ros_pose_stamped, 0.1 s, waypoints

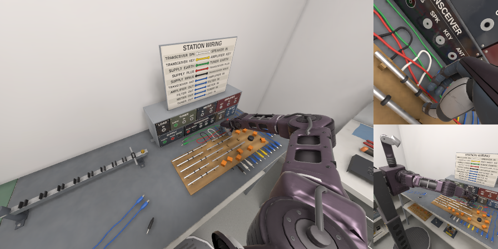R 493 -503 888, 1 -16 -99, 100 5 0, 19, tips 12 24 105, 20 55 106, 5 55 105, -8 34 55, -18 32 50. Base. Head -28 42. Camera 124 -43 1450, 65 -35 -67, -47 -88 0
pose: {position: {x: 0.4929, y: -0.5034, z: 0.8879}, orientation: {x: 0.686, y: 0.723, z: -0.057, w: 0.058}}
gripper: {position: 0.0189}
thumb: {thumb_x: 0.0123, thumb_y: 0.0235, thumb_z: 0.1046}
index: {index_x: 0.0200, index_y: 0.0547, index_z: 0.1055}
middle: {middle_x: 0.0050, middle_y: 0.0555, middle_z: 0.1052}
ring: {ring_x: -0.0082, ring_y: 0.0337, ring_z: 0.0555}
little: {little_x: -0.0175, little_y: 0.0325, little_z: 0.0502}
base: {forward: 0.0000, left: 0.0000, turn_left: 0.000}
head: {pan: -0.490, tilt: 0.734}

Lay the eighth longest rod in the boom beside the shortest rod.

pose: {position: {x: 0.4929, y: -0.5034, z: 0.8779}, orientation: {x: 0.681, y: 0.728, z: -0.056, w: 0.057}}
gripper: {position: 0.0118}
thumb: {thumb_x: 0.0123, thumb_y: 0.0285, thumb_z: 0.1046}
index: {index_x: 0.0200, index_y: 0.0487, index_z: 0.1055}
middle: {middle_x: 0.0050, middle_y: 0.0505, middle_z: 0.1052}
ring: {ring_x: -0.0083, ring_y: 0.0337, ring_z: 0.0554}
little: {little_x: -0.0182, little_y: 0.0332, little_z: 0.0494}
base: {forward: -0.0001, left: -0.0003, turn_left: 0.000}
head: {pan: -0.487, tilt: 0.734}
